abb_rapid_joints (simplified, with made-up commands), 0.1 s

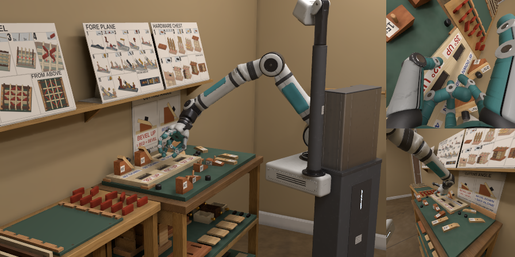R joints -34 28 98 62 53 -21, 473 493 929, -17 73 -66, 97 26 3, 43, tips 0 -39 146, 110 -35 131, 14 20 147, -14 20 147, 20 6 93. Torso joints 541. Base. Camera -1107 1687 1473, 74 -63 -22, -65 -76 0
MoveAbsJ [-33.9,27.8,98.2,62.1,53.0,-21.2], v10, fine, tool0;
g_MoveTo 42.8;
Set_thumb [0.0,-38.6,146.2];
Set_index [109.6,-35.3,130.7];
Set_middle [14.4,20.2,147.0];
Set_ring [-14.4,20.2,146.7];
Set_little [19.9,6.5,93.1];
Set_torso [541.0];
Set_base [0.0,0.0,0.0];

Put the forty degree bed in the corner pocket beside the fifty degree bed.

MoveAbsJ [-39.4,24.0,103.1,61.5,48.7,-17.9], v400, fine, tool0;
g_MoveTo 42.6;
Set_thumb [0.0,-38.7,145.3];
Set_index [111.4,-35.9,128.9];
Set_middle [14.4,20.2,147.4];
Set_ring [-14.6,20.1,146.4];
Set_little [19.8,6.5,93.1];
Set_base [0.0,0.1,0.0];
